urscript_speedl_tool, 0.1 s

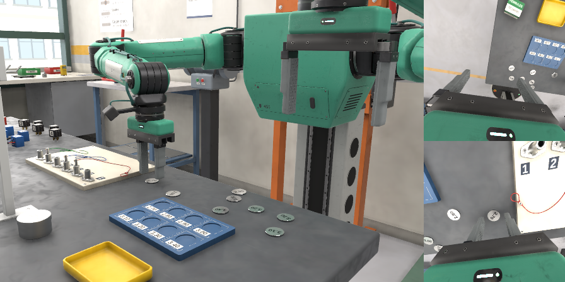R -136 272 838, 0 100 0, -73 0 68, 46. L 151 75 485, 0 100 0, -73 0 68, 110. Camera 298, 0 23 97, 100 -1 0

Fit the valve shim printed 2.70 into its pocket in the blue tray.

speedl(in_tool([0.001, 0.000, 0.022, 0.00, 0.00, 0.00]), a=5) # right
rq_move(147) # right
speedl(in_tool([0.000, 0.000, 0.000, 0.00, 0.00, 0.00]), a=5) # left
rq_move(0) # left
